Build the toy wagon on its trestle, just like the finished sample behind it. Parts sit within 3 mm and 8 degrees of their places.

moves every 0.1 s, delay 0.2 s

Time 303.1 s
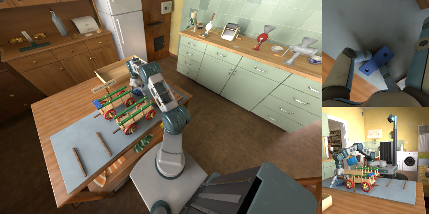C551 R448668430500600500427500431031t500475657i623500639m500525657r377500639e484580373

Ri493500505r507500505
Ri493500505m500485493r507500505
Ri493500505r507500505
Ri493500505r507500505
Ri493500505r507500505
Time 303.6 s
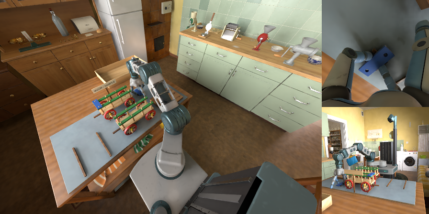C551 R448668430500600500427500431029t500476657i613500647m500524657r387500647e484580373

R501493498500503500500i493500504r507500504
R503482495500507500500i493500504r507500504
R505472491500514500500i493500504r507500504
R508468487500522500500i493500503r507500503
R509467483500527500500
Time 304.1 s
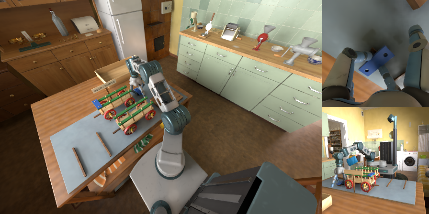C551 R449661429500600500420500440029t500476657i602500654m500524657r398500654e486575370

R509467481500529500500
R508469479500529500500
R507471476500528500500
R507473473499528500500
R505474472499528500500
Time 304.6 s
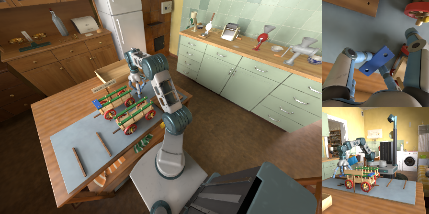C551 R453645418500600502401500487029t500476657i597500655m500524657r403500655e493562360

R504476470499528499500
R503478468500528500500
R502481467500528500500e515488476
R502483466499528500500
R501484465499528500500
